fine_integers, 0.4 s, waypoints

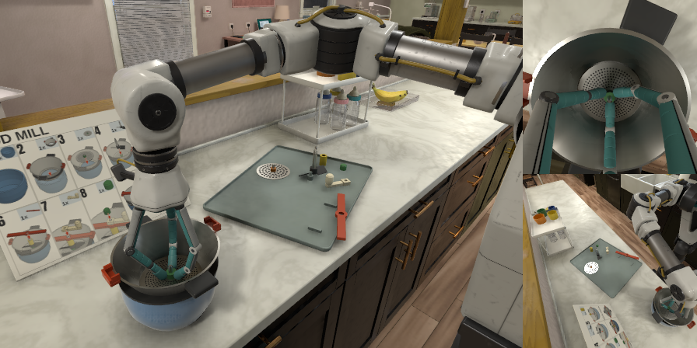R 436 246 77, 0 1 -100, -17 -99 -1, 13, tips 0 -13 199, 11 6 199, -11 7 199. Base. Camera 24 437 504, 63 -61 -48, -69 -72 2
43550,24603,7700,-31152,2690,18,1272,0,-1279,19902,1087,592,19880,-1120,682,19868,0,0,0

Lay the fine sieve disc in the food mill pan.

43558,24585,7644,-31163,2684,8,2358,0,-1896,19911,1642,946,19889,-1607,993,19885,-5,-19,0
